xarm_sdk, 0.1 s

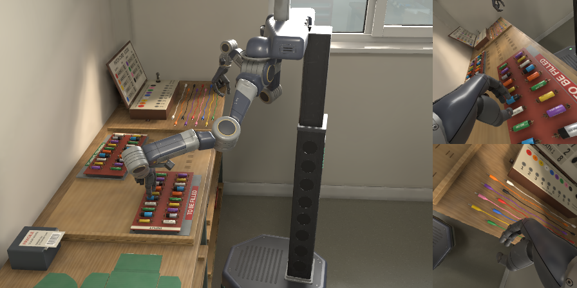R 343 -378 135, -43 0 -90, 90 0 -43, 20, tips 15 30 124, 24 64 125, 6 64 125, -10 40 66, -21 39 59. L 394 523 92, 2 -10 -100, -24 97 -10, 16, tips 15 -31 124, 24 -62 125, 6 -62 125, -10 -41 65, -22 -40 59. Base. Camera -183 1812 965, 23 -87 -44, -97 -25 -1
right.set_servo_cartesian([343.2, -377.8, 134.9, -154.7, -0.1, 90.2])
right.set_gripper_position(176)
right.move_thumb(15.4, 29.5, 124.2)
right.move_index(23.7, 64.4, 125.4)
right.move_middle(6.3, 64.4, 125.5)
right.move_ring(-10.2, 40.2, 65.9)
right.move_little(-21.3, 39.3, 59.3)
left.set_servo_cartesian([394.3, 523.1, 91.9, -174.4, -0.1, -166.0])
left.set_gripper_position(144)
left.move_thumb(14.6, -31.2, 124.1)
left.move_index(23.8, -62.5, 125.2)
left.move_middle(5.8, -62.4, 125.2)
left.move_ring(-9.8, -40.7, 65.0)
left.move_little(-21.6, -39.6, 59.0)
base.move(0.0, 0.0, 0.0)

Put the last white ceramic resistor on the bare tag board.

right.set_servo_cartesian([343.4, -377.8, 134.7, -154.8, -0.1, 90.2])
right.set_gripper_position(175)
right.move_thumb(15.3, 28.7, 123.9)
right.move_index(23.6, 64.6, 125.4)
right.move_middle(6.3, 65.0, 125.8)
right.move_ring(-10.2, 40.2, 65.8)
right.move_little(-20.9, 39.3, 59.3)
left.set_servo_cartesian([403.7, 512.9, 96.0, -174.9, 0.0, -157.5])
left.set_gripper_position(146)
left.move_thumb(14.8, -31.4, 124.2)
left.move_index(23.8, -62.6, 125.2)
left.move_middle(5.8, -62.8, 124.9)
left.move_ring(-9.8, -40.7, 66.3)
left.move_little(-21.3, -39.6, 59.5)
base.move(-0.1, 0.0, 0.0)
